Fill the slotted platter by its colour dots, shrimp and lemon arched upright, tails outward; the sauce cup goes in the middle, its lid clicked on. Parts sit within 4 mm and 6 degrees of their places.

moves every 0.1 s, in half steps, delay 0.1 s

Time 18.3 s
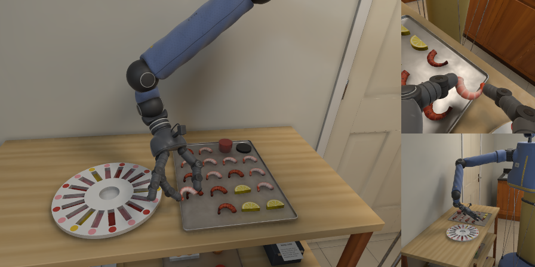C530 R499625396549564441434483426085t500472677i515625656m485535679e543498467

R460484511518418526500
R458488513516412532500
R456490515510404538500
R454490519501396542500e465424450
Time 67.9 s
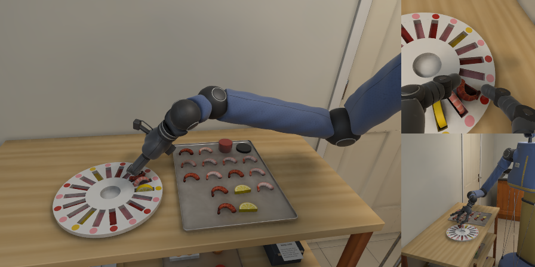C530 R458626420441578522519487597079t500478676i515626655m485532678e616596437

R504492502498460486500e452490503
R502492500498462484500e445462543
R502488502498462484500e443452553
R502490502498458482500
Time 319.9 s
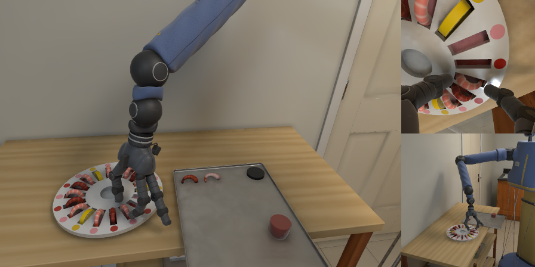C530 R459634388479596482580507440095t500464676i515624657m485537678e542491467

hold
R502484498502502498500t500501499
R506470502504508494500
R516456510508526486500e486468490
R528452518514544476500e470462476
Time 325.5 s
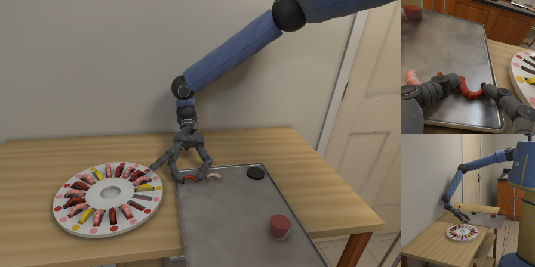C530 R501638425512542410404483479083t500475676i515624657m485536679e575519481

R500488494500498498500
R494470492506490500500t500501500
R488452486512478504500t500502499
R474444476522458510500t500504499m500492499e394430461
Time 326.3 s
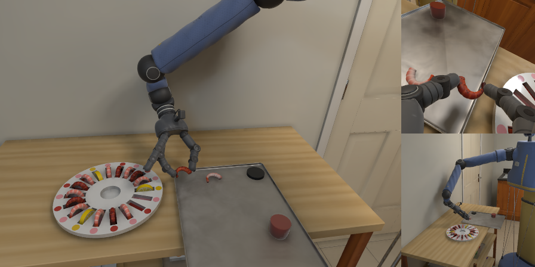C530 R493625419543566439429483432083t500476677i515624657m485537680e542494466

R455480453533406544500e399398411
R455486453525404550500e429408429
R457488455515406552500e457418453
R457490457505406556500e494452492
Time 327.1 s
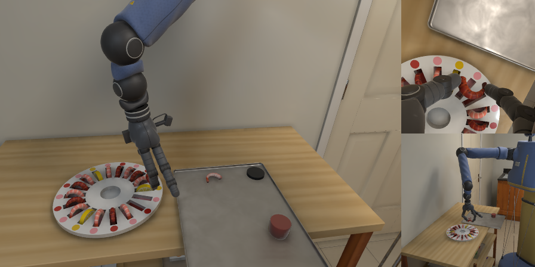C530 R472622403507600499562495422082t500477677i515624657m485538680e533467458

R462522470470422538500e549524551
R468526476472436530500e541540543
R478522484478460518500e536554536
R488514492486480510500e532552528
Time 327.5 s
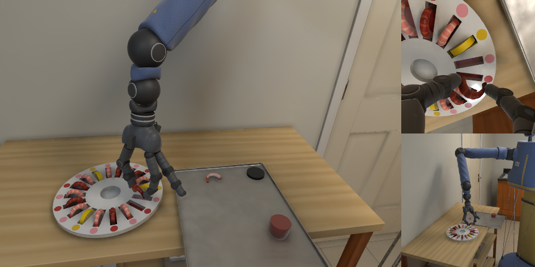C530 R465626397490598481592502461082t500477677i515624657m485538680e539471465

Re520532516
hold
hold
hold
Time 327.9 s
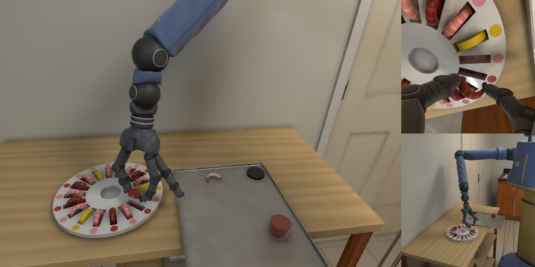C530 R463628396488596474595504469082t500477677i515624657m485538680e543477468

R502506498500498500500e502520502
R500516496e504534502
R500522496498498498500e502540500
R500522494e500538498
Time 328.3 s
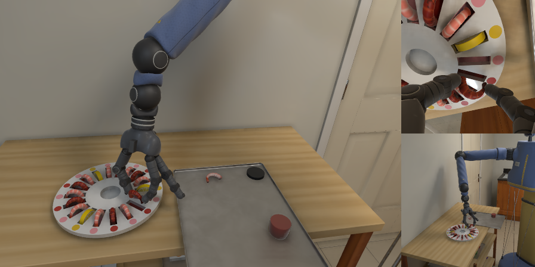C530 R463630396488596474595504470082t500477677i515624657m485538680e543480469

R502516494e500528498
R500506494e498518498
hold
hold
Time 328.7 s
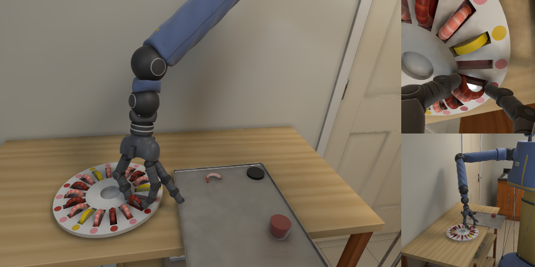C530 R463634396489596473595502470082t500477677i515624657m485538680e543485469

Rt500499499
R500498498t500498499m500492499
Rt500497499
R498496496t500501499
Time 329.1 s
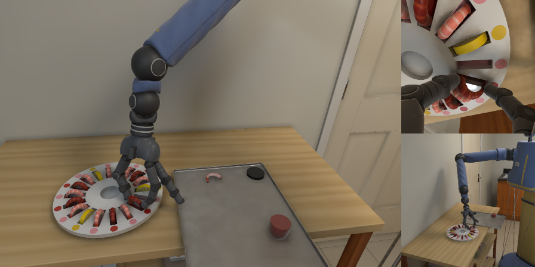C530 R463634396489596473595503470084t500474677i515624657m485536680e543485469

R498496496t500506498m500494499
Rt500509498
hold
hold
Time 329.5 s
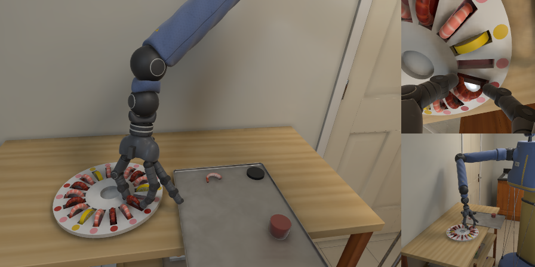C530 R463634395489596473595502470083t500475676i515624657m485536680e543485468

Rt500504500
Rt500506499
Rt500508499
R502494498t500508498
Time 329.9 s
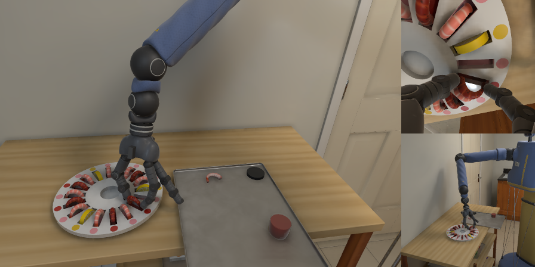C530 R463634395489596473595502470083t500475677i515624657m485537680e543485468

R504494498
R504496498502498498500t500505498
R504500496
hold
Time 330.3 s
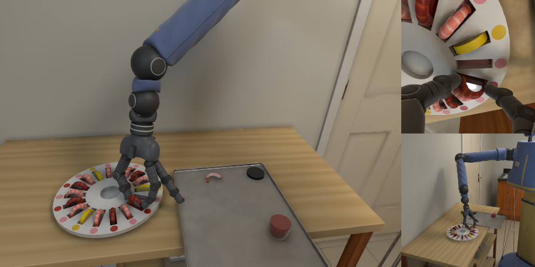C530 R463634395490596474596502471082t500477677i515624657m485538680e543485468

hold
R500498498
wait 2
Rt500495500m500503500
Rt500497499m500505500
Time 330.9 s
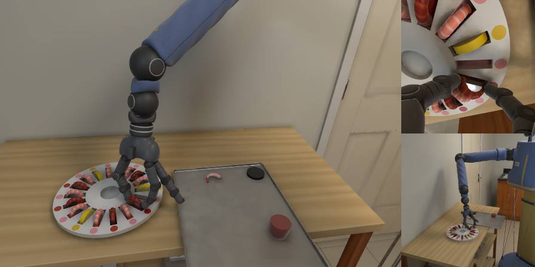C530 R463634395490596474596502471082t500477677i515624657m485538680e543485468

Rt500497499m500506500
Rt500495500m500503500
Rt500494500m500501499
Rt500494500
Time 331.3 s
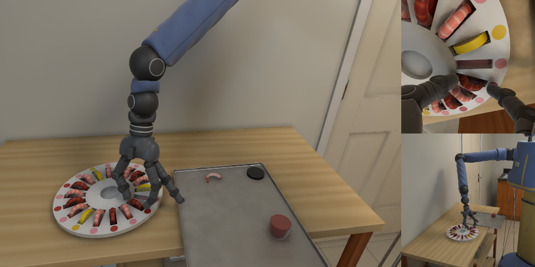C530 R463634395490596474596502471090t500471676i515624657m485543680e543485468

Rt500494500
Rm500500499
Rt500497500
hold
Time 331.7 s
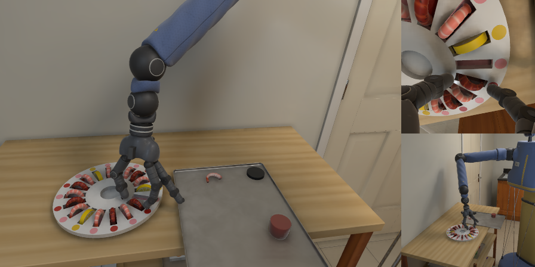C530 R463634395490596474596502471096t500465676i515624657m485542679e543485468

Rt500500499
hold
R502496498
R504484498502504500500t500501500
R508470500504510498500
R522456508512526490500
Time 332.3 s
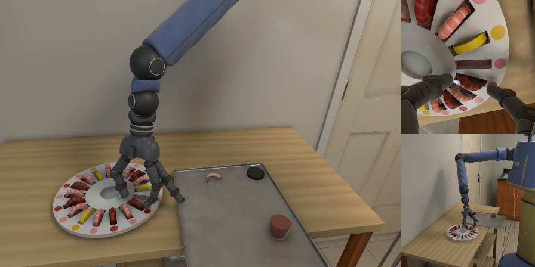C530 R463632396490596475595502469096t500465675i515624657m485542678e544483469

R538450516522546480500
R552456523530564472500e470464474
R558470529532574464500e454476461
R562482535529580456500e453498455
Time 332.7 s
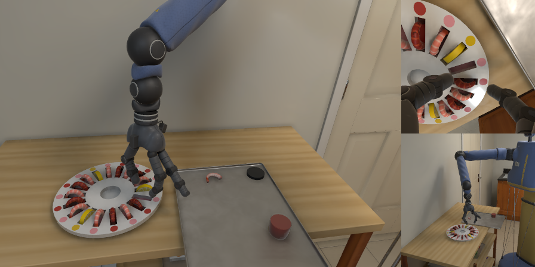C530 R473623400499600493577496436096t500465675i515624657m485542678e539476465

R564492539525586448500e457520459
R565496543517588444500e472536472
R569500543509588442500e480532480
R567498547499588442500e498532496
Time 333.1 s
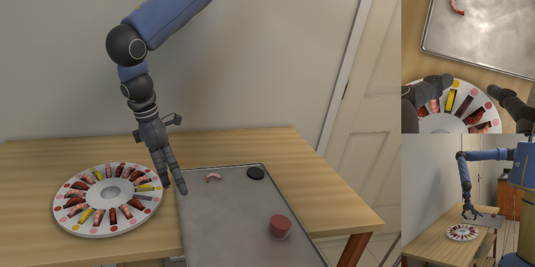C530 R487622410533594496520489403096t500465675i515624657m485542678e535480461

R569502547491588444500e520548516
R571506549481586446500e544554533
R569510547473584452500e559554545
R569518547469582460500e585570559
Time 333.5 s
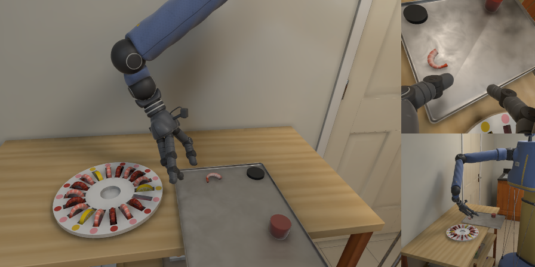C530 R502623419553574458453485413096t500465675i515624657m485542678e545489469

R567526543464578466500e609588565
R562534537466568474500e609592555
R548540527472552482500
R530534514482532490500
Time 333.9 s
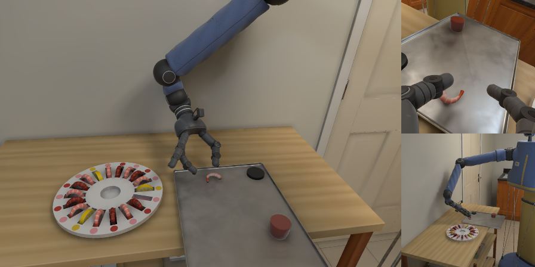C530 R514627426538551423416484448096t500465675i515624657m485542678e563502480

R514526504492516496500
R502514498
hold
hold
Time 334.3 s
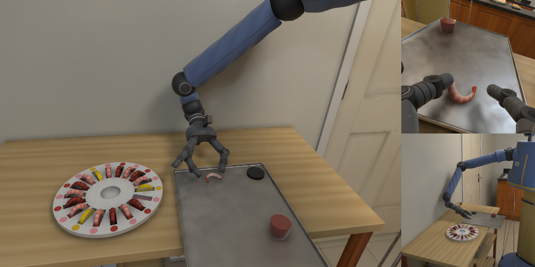C530 R517633428527542414408484463096t500465675i515624657m485542678e572512482

R504498498
hold
hold
Rm500494500
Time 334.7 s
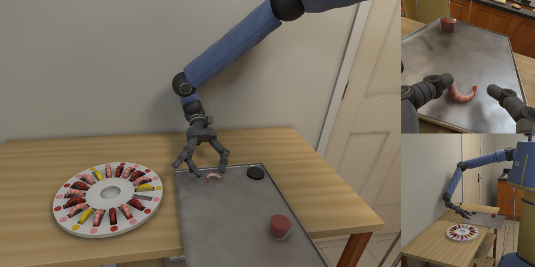C530 R517633428527543414408484463096t500465675i515624657m485542678e572512482

hold
hold
hold
hold
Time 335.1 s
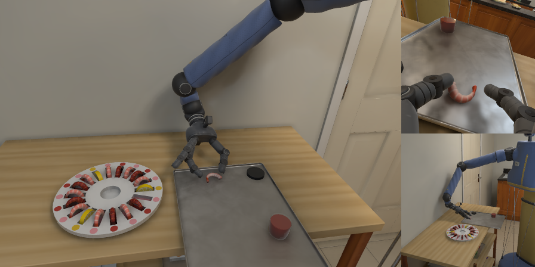C530 R517633428527543414408484463093t500465675i515624657m485537678e572512482

hold
Rt500499500
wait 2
R504498496500496500500
R508500496500490500500
R508500498500486500500
R504502498
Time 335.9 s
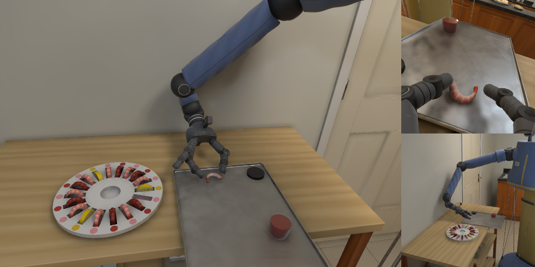C530 R518634428531542415410484459094t500464675i515624657m485537678e566510480

R502506496
R506510496
R504510496
R502508496
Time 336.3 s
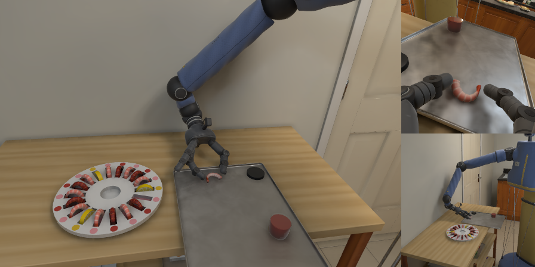C530 R519636428533542416411484457094t500464675i515624657m485537678e564511478

R500506496
R502504496
R502502496
hold
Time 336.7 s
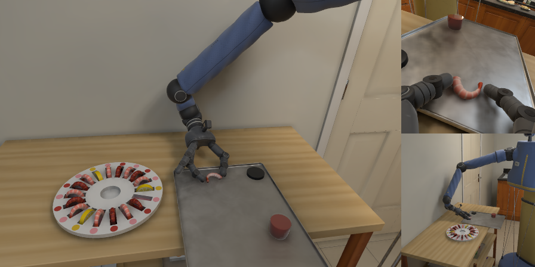C530 R519638428533542416411484457094t500464675i515624657m485537678e563512477

hold
Rt500505501m500502500
R502498498500500500500m500494500
Rt500505500m500494499
Rt500506500m500493499
